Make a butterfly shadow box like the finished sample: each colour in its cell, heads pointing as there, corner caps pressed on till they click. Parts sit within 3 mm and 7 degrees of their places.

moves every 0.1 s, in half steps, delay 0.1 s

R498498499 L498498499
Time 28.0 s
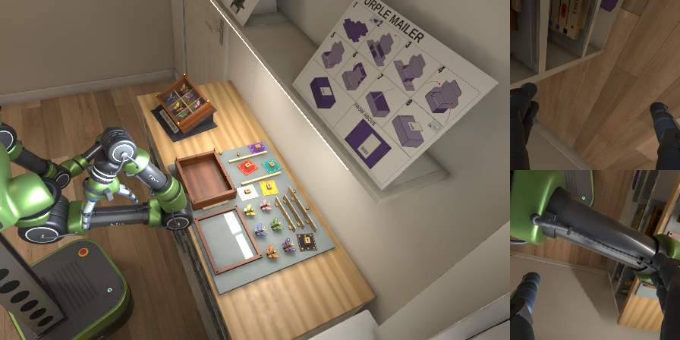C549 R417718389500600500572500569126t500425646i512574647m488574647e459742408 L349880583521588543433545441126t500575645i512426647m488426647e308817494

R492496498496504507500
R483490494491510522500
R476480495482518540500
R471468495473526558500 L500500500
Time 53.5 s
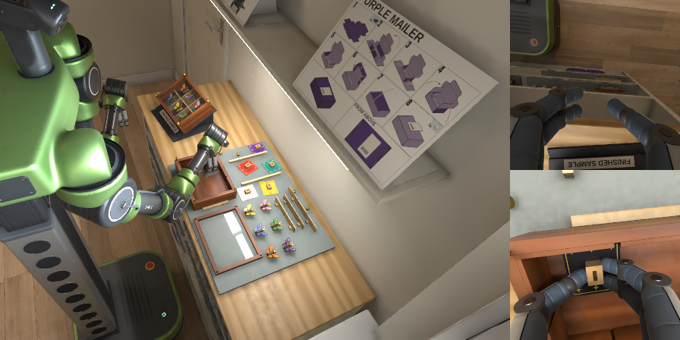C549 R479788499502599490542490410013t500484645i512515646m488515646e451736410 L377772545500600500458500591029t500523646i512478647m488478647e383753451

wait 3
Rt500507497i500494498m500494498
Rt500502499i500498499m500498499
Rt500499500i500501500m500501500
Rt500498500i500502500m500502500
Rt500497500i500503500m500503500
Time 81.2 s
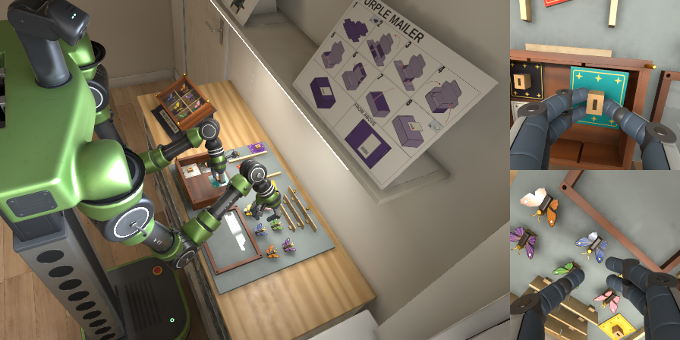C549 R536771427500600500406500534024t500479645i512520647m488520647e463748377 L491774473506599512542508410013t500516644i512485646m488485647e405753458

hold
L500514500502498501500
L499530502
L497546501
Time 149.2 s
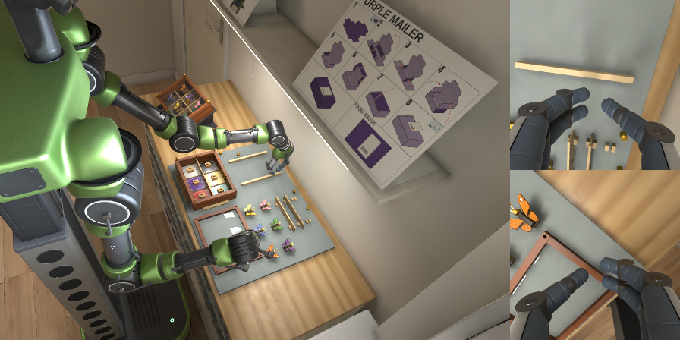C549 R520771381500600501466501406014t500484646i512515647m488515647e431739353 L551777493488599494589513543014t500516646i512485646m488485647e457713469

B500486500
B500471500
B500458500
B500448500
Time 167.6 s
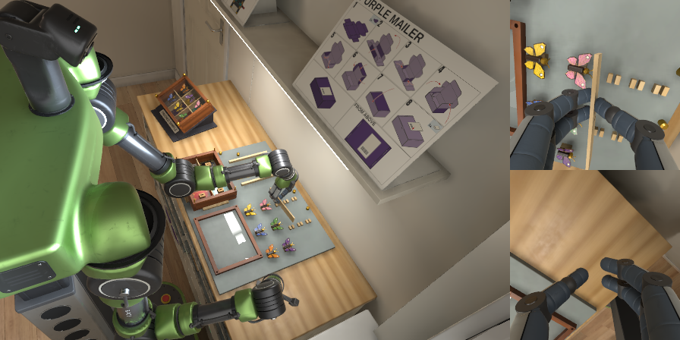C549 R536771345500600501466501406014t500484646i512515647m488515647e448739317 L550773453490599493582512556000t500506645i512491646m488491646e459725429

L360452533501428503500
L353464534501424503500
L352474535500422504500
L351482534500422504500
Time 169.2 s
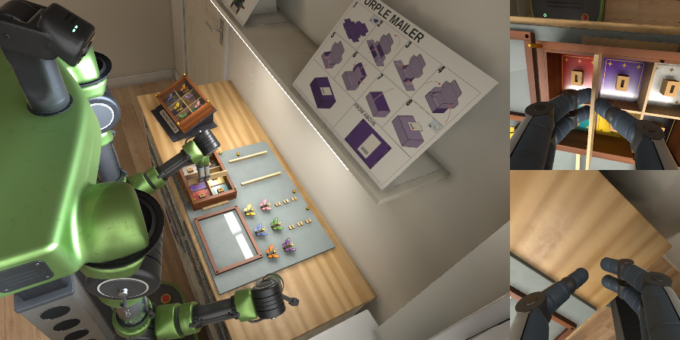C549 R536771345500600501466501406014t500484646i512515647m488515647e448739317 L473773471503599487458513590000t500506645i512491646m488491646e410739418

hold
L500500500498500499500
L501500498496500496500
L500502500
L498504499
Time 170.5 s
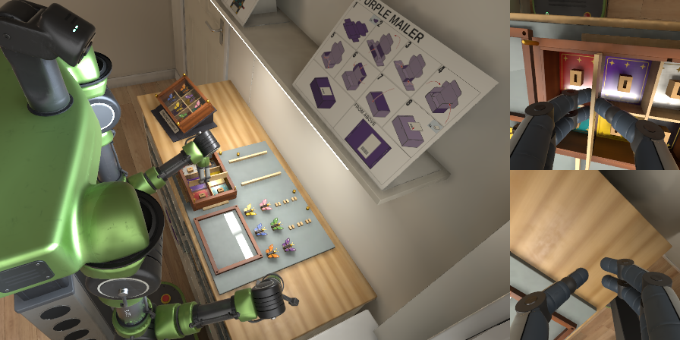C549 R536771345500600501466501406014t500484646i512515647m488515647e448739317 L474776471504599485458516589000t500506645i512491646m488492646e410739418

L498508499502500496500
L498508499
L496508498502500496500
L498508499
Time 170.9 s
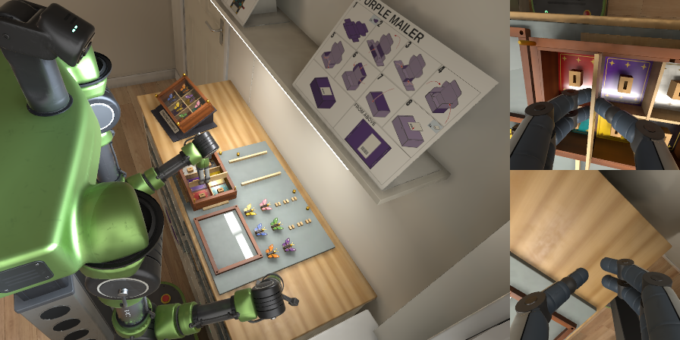C549 R536771345500600501466501406014t500484646i512515647m488515647e448739317 L474777471506599485458516590000t500506645i512491646m488492646e409739417

L498506499
hold
hold
hold
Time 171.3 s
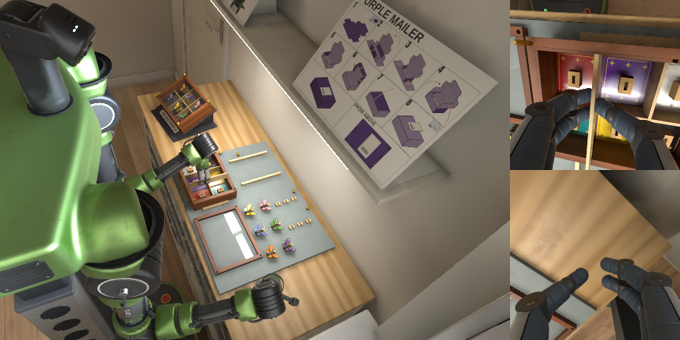C549 R536771345500600501466501406014t500484646i512515647m488515647e448739317 L474778471507599486459516590000t500506645i512491646m488492646e408739416

L498506499
L498512499
L498522499
L498528499t500481490
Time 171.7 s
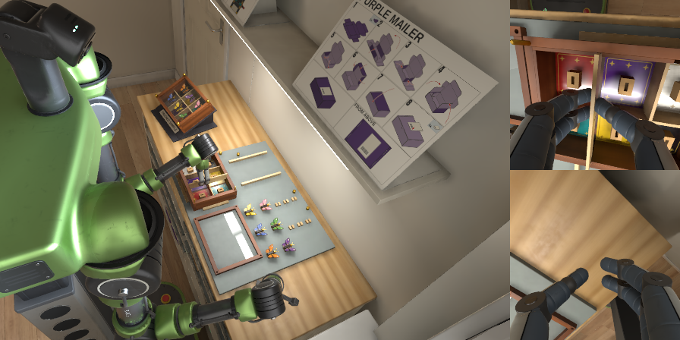C549 R536771345500600501466501406014t500484646i512515647m488515647e448739317 L474779471507599486459516590000t500506645i512491646m488492646e408739416

L498534499
L498534499
L498530499
L498522499
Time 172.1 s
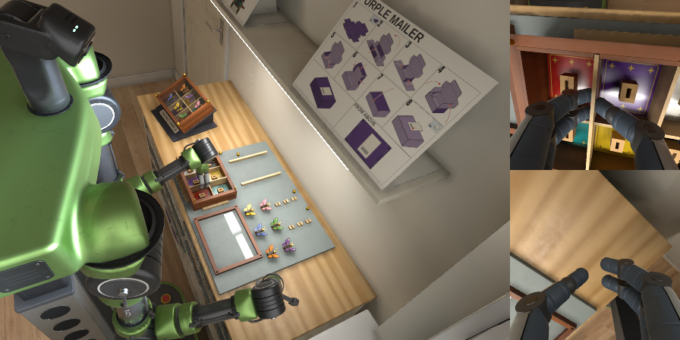C549 R536771345500600501466501406014t500484646i512515647m488515647e448739317 L474785471507599486459516590000t500507645i512491646m488492646e407739416

hold
L498506499
hold
hold
Lt500485493i500514493m500514493
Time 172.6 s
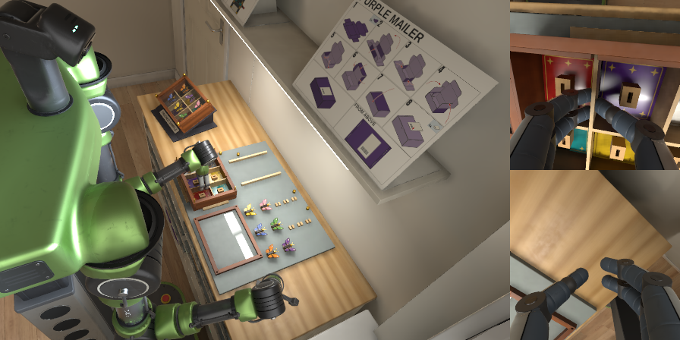C549 R536771345500600501466501406014t500484646i512515647m488515647e448739317 L474787471507599486459516590000t500507645i512491646m488492646e406739416

Lt500495498i500505498m500505498
Lt500501500i500499500m500499500
Lt500502500i500498500m500498500
Lt500503500i500497500m500497500
Lt500503500i500497500m500497500
hold
Lt500503500i500499500m500499500
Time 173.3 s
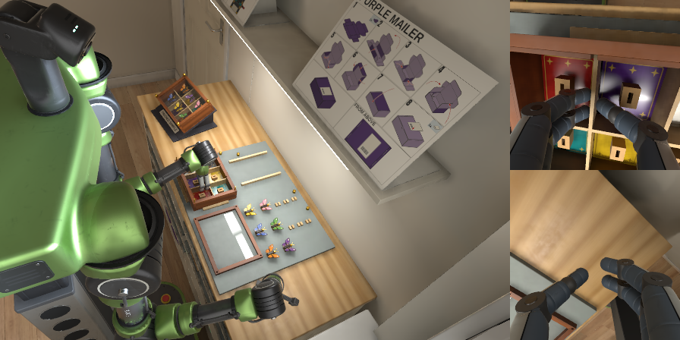C549 R536771345500600501466501406014t500484646i512515647m488515647e448739317 L474787471507599486459516590006t500511645i512487646m488488647e406739416

Lt500503500
hold
hold
Lt500501500
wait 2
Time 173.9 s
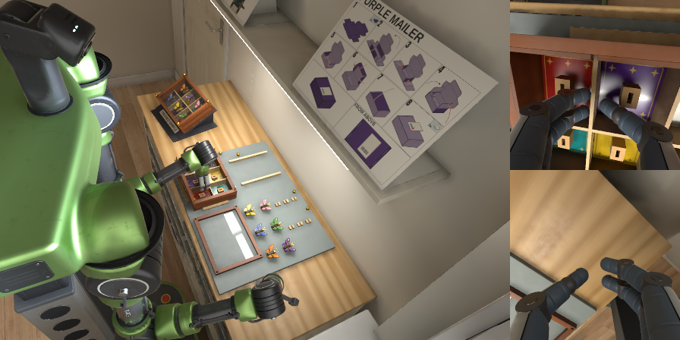C549 R536771345500600501466501406014t500484646i512515647m488515647e448739317 L474787471507599486459516590010t500514645i512487646m488487647e406739415

L498476499
L498454499
L498440499
L498442499
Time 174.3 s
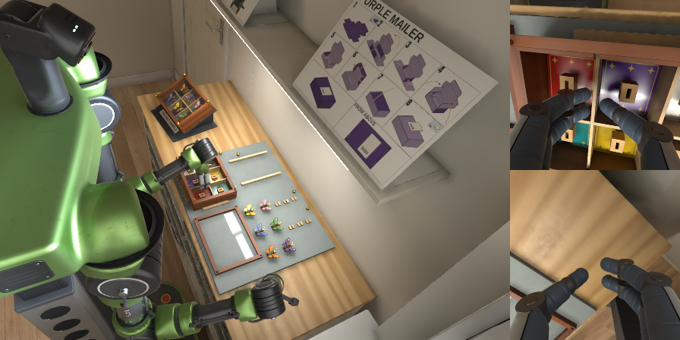C549 R536771345500600501466501406014t500484646i512515647m488515647e448739317 L474783471507599486459516590011t500514645i512487646m488487647e407739416

L498460499
hold
hold
hold
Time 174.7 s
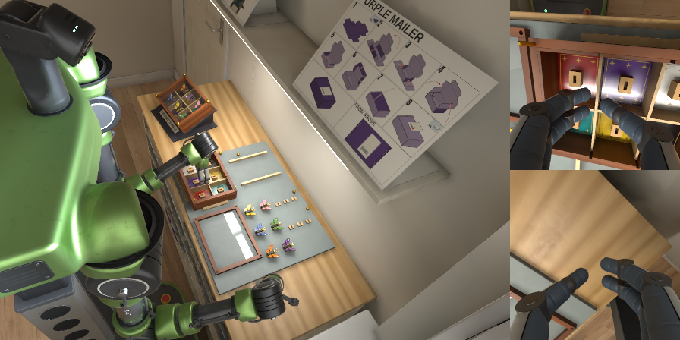C549 R536771345500600501466501406014t500484646i512515647m488515647e448739317 L474777471507599486459516590011t500515645i512487646m488487647e408739416

hold
Lt500503501i500497501m500496501
Lt500517505i500482505m500482505
Lt500535505i500461505m500464505
Lt500547501i500455501m500453501
Lt500542496i500458495m500460496
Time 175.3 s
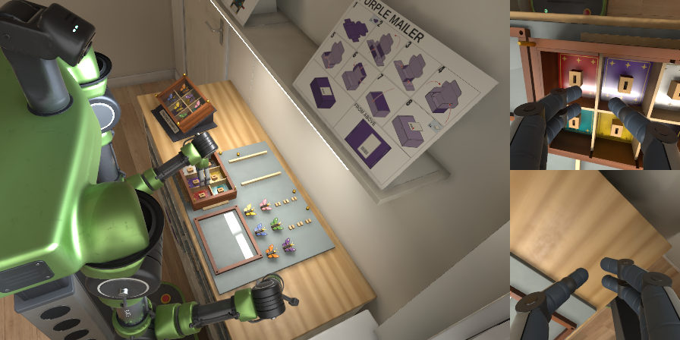C549 R536771345500600501466501406014t500484646i512515647m488515647e448739317 L474777471507599486459516590045t500531650i512469651m488470652e408739417

Lt500527494i500473494m500472494
Lt500513496i500486496
hold
hold
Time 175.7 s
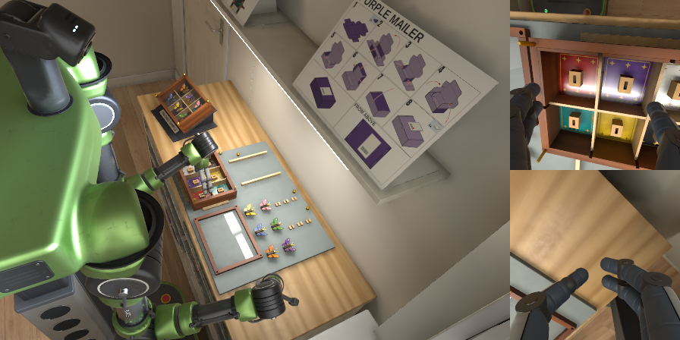C549 R536771345500600501466501406014t500484646i512515647m488515647e448739317 L474777471507599486459516590126t500573646i512428647m488428647e408739417

L522492488t500491500i500509500m500508500
L544484475502500501500t500488500i500512500m500512500
L574474459t500489500i500511500m500511500
L594470447504500502500t500490499i500511499m500510499
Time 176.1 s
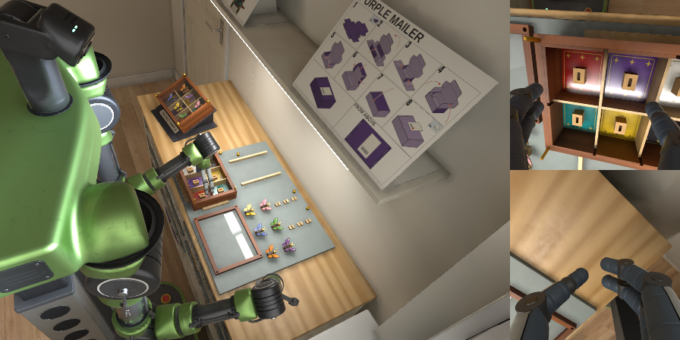C549 R536771345500600501466501406014t500484646i512515647m488515647e448739317 L477776470507599486459515590115t500567646i512435647m488434647e409739418

L608468440505502498500t500489500i500511500m500511500
L612470438510506494500t500489500i500512500m500511500
L612472438510510489500t500488500i500512499m500512500
L611474435510510489500t500489496i500512494m500511496
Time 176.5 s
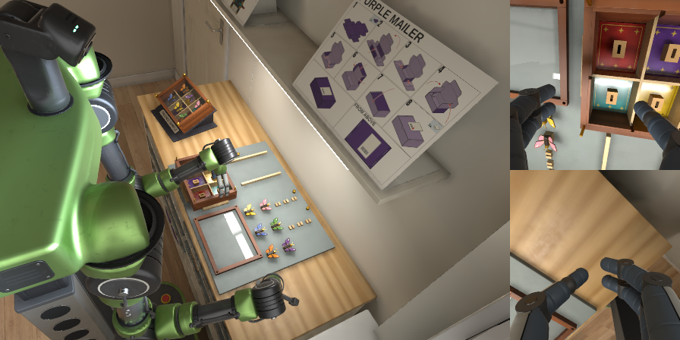C549 R536771345500600501466501406014t500484646i512515647m488515647e448739317 L494771461507599490460512591089t500554646i512448647m488448647e420739422

L613478436508508488500t500489491i500512488m500511491
L613482436507506490500t500487485i500513486m500513485
L615486437505504491500t500488488i500511490m500512488
L615492437504502493500t500489493i500511495m500511493
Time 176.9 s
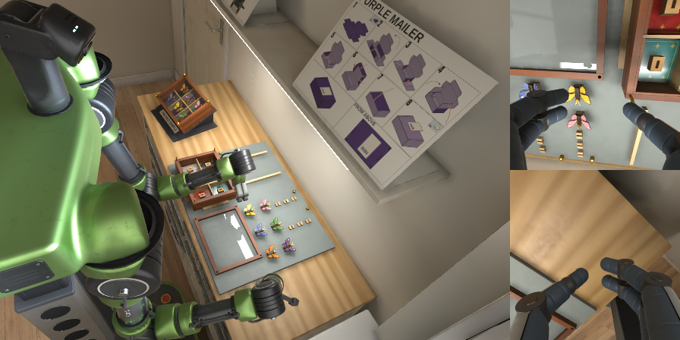C549 R536771345500600501466501406014t500484646i512515647m488515647e448739317 L513767450512599495465509593056t500538637i512466635m488464638e432737422

L615498437t500490497i500509498m500510497
L614508439500496500500t500490499i500513500m500512499
L610520441498492508500t500497499i500501500m500501500
L602536444497488514500t500493497i500504498m500504498
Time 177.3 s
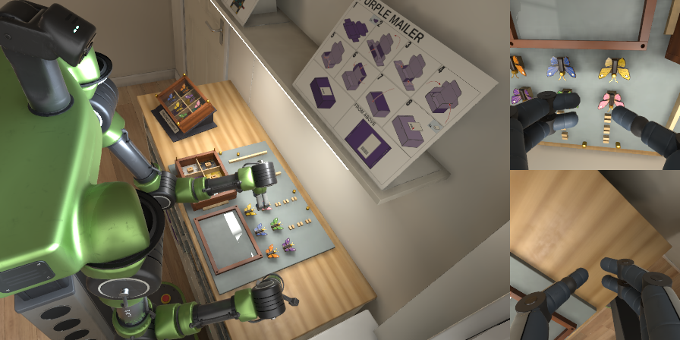C549 R536771345500600501466501406014t500484646i512515647m488515647e448739317 L533767440514599497465508593030t500525630i512478631m488477631e448732420

L582548454498488517500t500495500i500505500m500505500
L559556467498490517500i500505500m500505500
L534558481t500497502m500504501
L516556490t500496498i500503499m500503499
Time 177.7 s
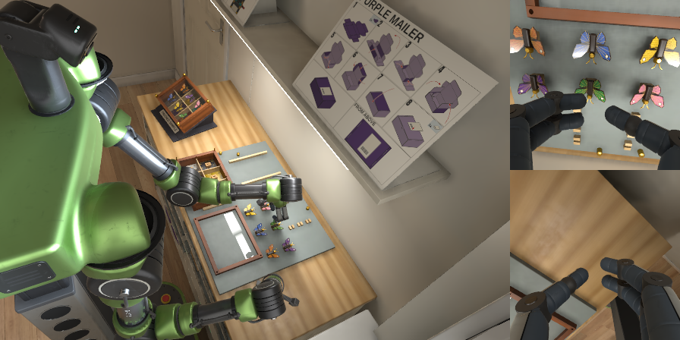C549 R536771345500600501466501406014t500484646i512515647m488515647e448739317 L548774432505600496459505591019t500519629i512484630m488482630e466721418

L504540496t500491495i500507497m500507497
L501520498500500500500t500498499i500501500m500501500
Lt500502502i500498501
hold
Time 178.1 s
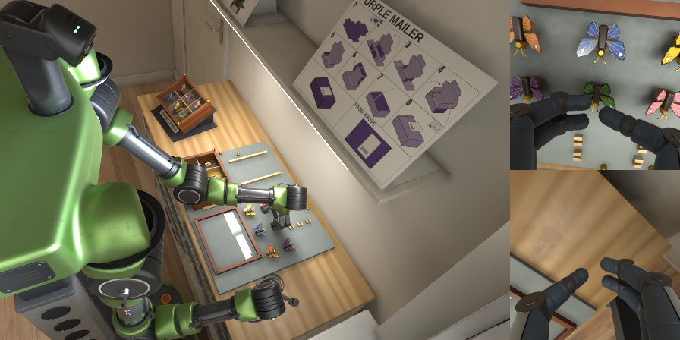C549 R536771345500600501466501406014t500484646i512515647m488515647e448739317 L551782430502600496457505590007t500512626i512488629m488487629e471718417

hold
hold
L496514503501498498500
L495528502
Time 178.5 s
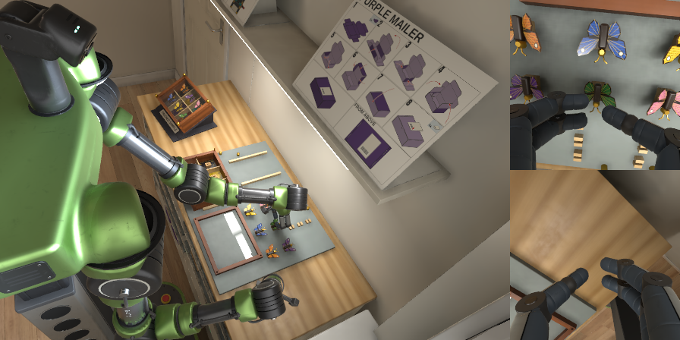C549 R536771345500600501466501406014t500484646i512515647m488515647e448739317 L551782430502600496457504590014t500516629i512485630m488485630e471717417

L495536502
L496534503500498500500
L497530501
L497528501
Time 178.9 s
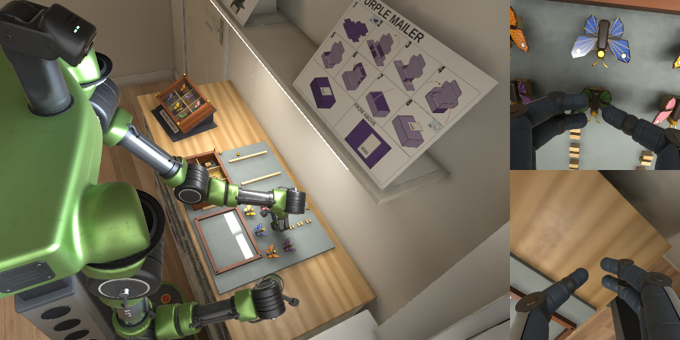C549 R536771345500600501466501406014t500484646i512515647m488515647e448739317 L551788431503600497456504590014t500516629i512485630m488485630e471717417

hold
hold
L497506501t500502502
Lm500499501
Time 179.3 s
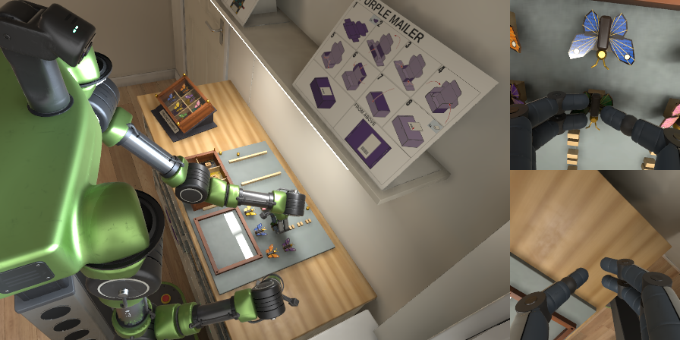C549 R536771345500600501466501406014t500484646i512515647m488515647e448739317 L551790431503600497456504590012t500514628i512485630m488486630e472716417

Lt500503502i500500501
hold
Lt500497502i500504501m500504501
hold
Lt500497501i500505500m500504500
Lt500496501i500505500m500504500
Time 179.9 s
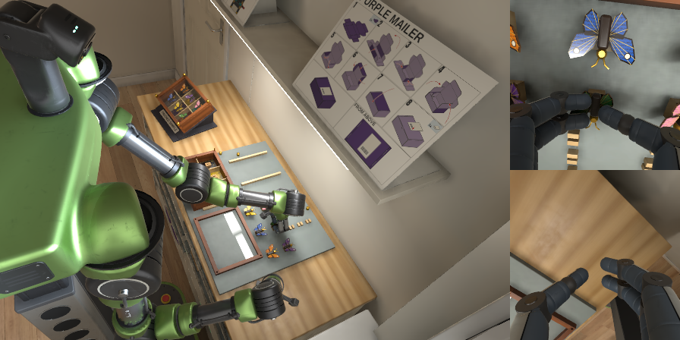C549 R536771345500600501466501406014t500484646i512515647m488515647e448739317 L551790431503600497456504590006t500511629i512488630m488489630e472716418

L496504500t500501501i500499500m500499500
Lt500499499i500501499m500501499
Lt500498498i500502498m500502498
Li500502499
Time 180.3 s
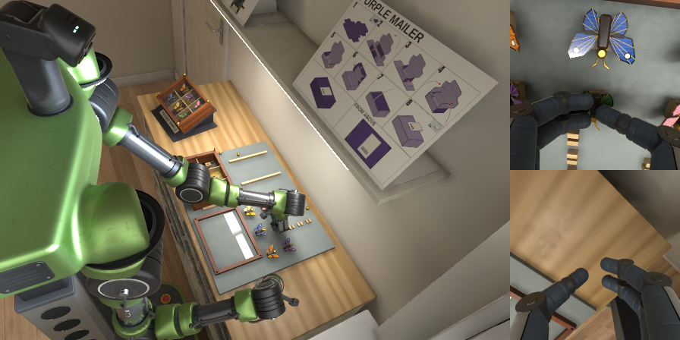C549 R536771345500600501466501406014t500484646i512515647m488515647e448739317 L551790431503600497456504590003t500509628i512490630m488489630e472716418

L496500500
L496494500
L496490500
L497486501
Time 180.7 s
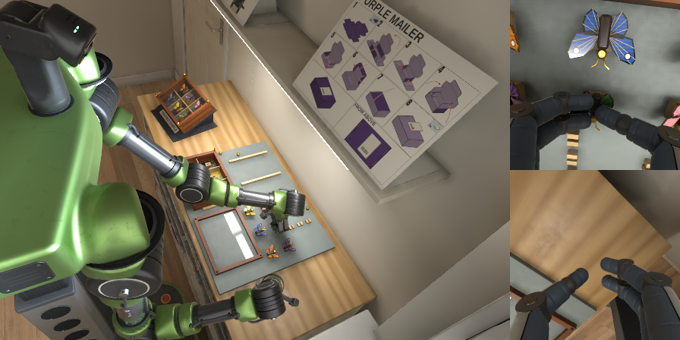C549 R536771345500600501466501406014t500484646i512515647m488515647e448739317 L551790431503600497456504590002t500509627i512490630m488490630e472716418

L497486501t500498499i500502499
hold
hold
Lm500502500
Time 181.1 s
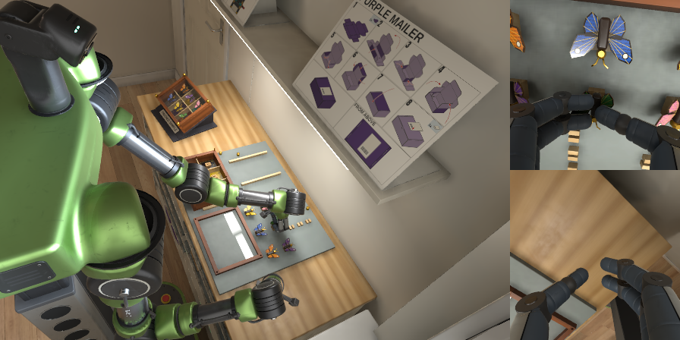C549 R536771345500600501466501406014t500484646i512515647m488515647e448739317 L551789431503600497456504590002t500509628i512490630m488490629e472717418

hold
hold
R497494501 L497494501
R497482501e502482501 L497482501m500502499e502480501
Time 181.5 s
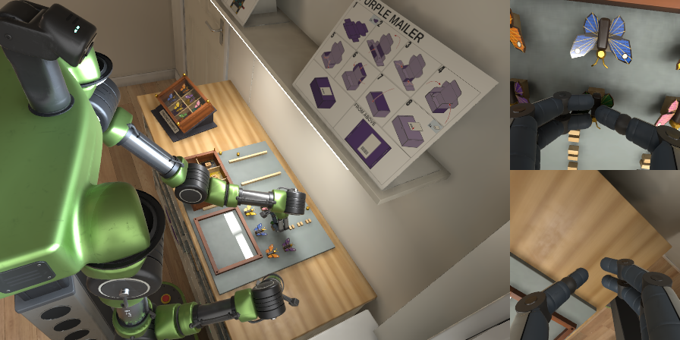C549 R536771345500600501466501406014t500484646i512515647m488515647e448739317 L551789431503600497456504590002t500509628i512490630m488490630e472717418

R497462501e502464501 L497464501e502462501
R498446499e504450500 L497446501e502446501
R498438499e504446500 L497438501e502444501
R497440501e504446500 L497438501e502444501
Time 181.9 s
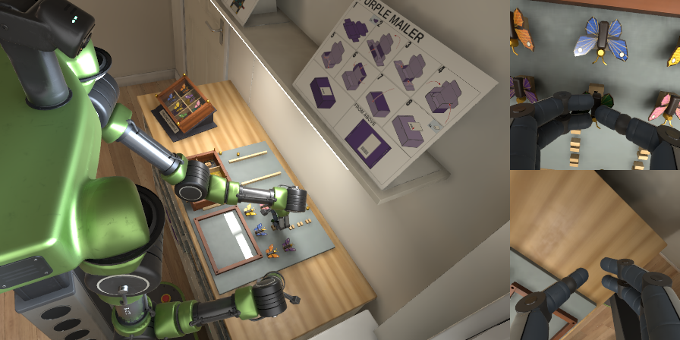C549 R536766345500600501466501406014t500484646i512515647m488515647e448734317 L551784431503600497456504590002t500509628i512490630m488490630e472712418

R497450501e502446501 L498450499e504442500
R497468501e500460500 L498468499e504456500
hold
L497496501
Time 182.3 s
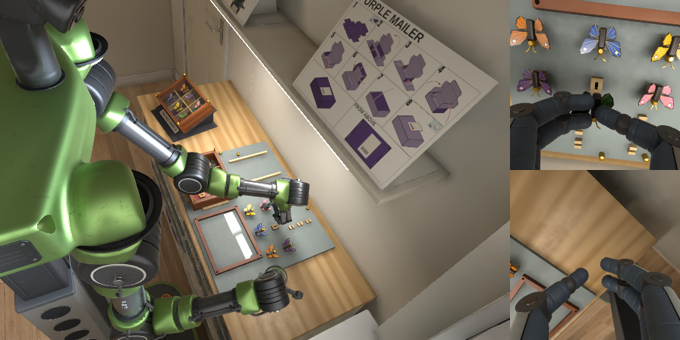C549 R536757345500600501466501406014t500484646i512515647m488515647e448726317 L551775431503600497456504590002t500509628i512490630m488490630e472703417

hold
hold
L484488505500486500500
L470480510499470497500i500502500
L453480517497454483500
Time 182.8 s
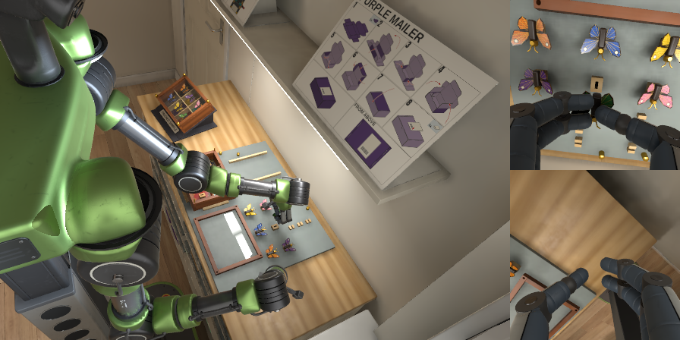C549 R536757345500600501466501406014t500484646i512515647m488515647e448725317 L550774431503600497455504589002t500509628i512490630m488490630e471703418

L439484523497444467500
L428488527494438454500i500502499m500503499
L420488529490434448500t500497499
L420490529487430451500
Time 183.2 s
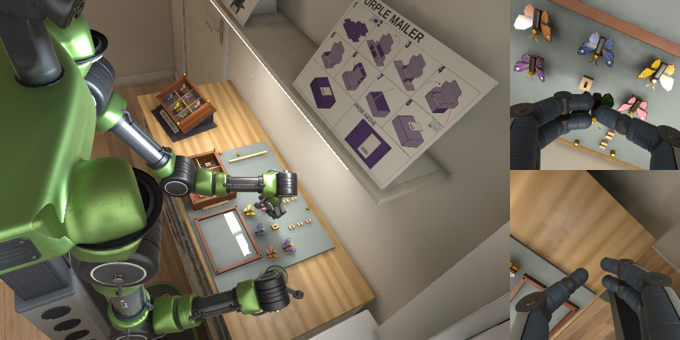C549 R536757345500600501466501406014t500484646i512515647m488515647e448725317 L542772434519598498432515572001t500509628i512490631m488490630e457713420

L421494527482426455500
L426496527479422462500
R500500500 L428498527475420470500
L432498524472418475500
